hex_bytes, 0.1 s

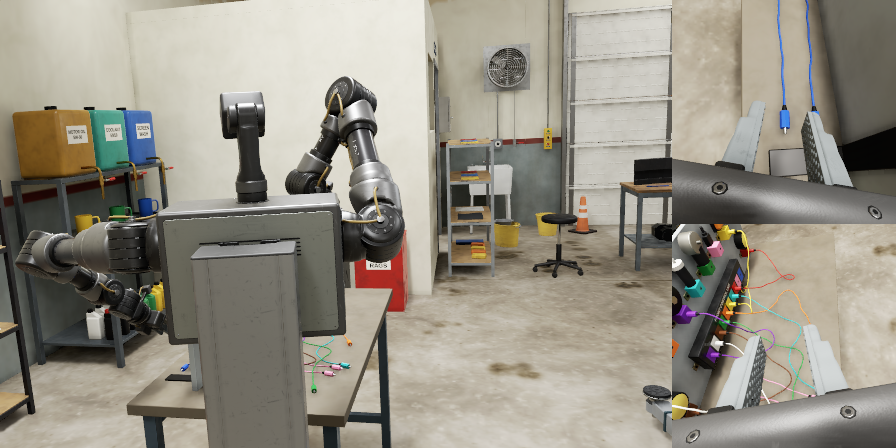R -52 311 1688, -2 47 88, 100 0 2, 33. L -577 634 1789, 31 67 67, 91 0 -42, 33. Base. Camera 1584, -1 17 98, 100 5 0

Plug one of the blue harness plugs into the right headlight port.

800800800800800800B2A7A680591D7CD7FF81DB43800800800
